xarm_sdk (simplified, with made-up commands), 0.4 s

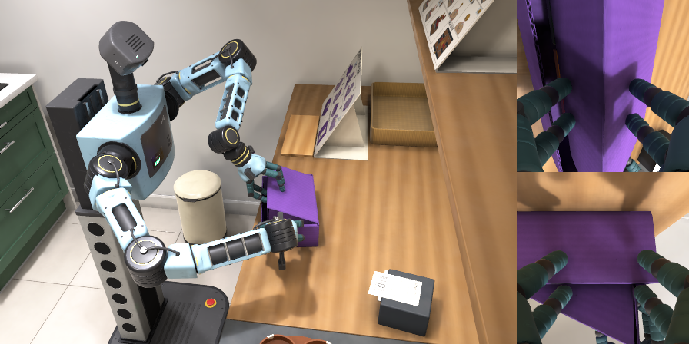R 497 -149 939, -14 76 -64, -98 -18 0, 60, tips 18 -38 131, 19 38 131, -19 38 131, -19 -38 131. L 456 -16 979, 58 10 -81, 80 13 59, 48, tips 18 30 130, 19 -34 131, -19 -34 131, -19 30 131. Base. Camera 673 -1122 1838, -19 80 -58, 98 19 -6
right.set_servo_cartesian([497.4, -149.1, 939.2, -179.9, 50.5, -79.7])
right.set_gripper_position(453)
right.move_thumb(18.4, -38.0, 131.1)
right.move_index(18.6, 37.7, 130.9)
right.move_middle(-18.6, 37.8, 131.0)
right.move_ring(-18.6, -37.9, 131.1)
left.set_servo_cartesian([455.9, -16.0, 979.0, 144.0, -0.1, 99.4])
left.set_gripper_position(366)
left.move_thumb(18.4, 30.1, 130.3)
left.move_index(18.6, -34.3, 131.0)
left.move_middle(-18.6, -34.0, 130.9)
left.move_ring(-18.6, 29.7, 130.7)
base.move(0.0, 0.0, 0.0)

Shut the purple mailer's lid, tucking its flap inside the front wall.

right.set_servo_cartesian([497.7, -148.9, 931.5, -179.5, 49.7, -79.3])
right.move_index(18.6, 38.2, 131.5)
right.move_middle(-18.6, 37.8, 132.0)
right.move_ring(-18.6, -36.6, 131.6)
left.set_servo_cartesian([459.0, -16.9, 977.6, 143.6, 0.0, 99.4])
left.set_gripper_position(353)
left.move_thumb(18.4, 31.4, 131.1)
left.move_index(18.6, -32.2, 131.0)
left.move_middle(-18.6, -31.9, 130.9)
left.move_ring(-18.6, 29.9, 129.7)
base.move(0.1, 0.0, 0.0)
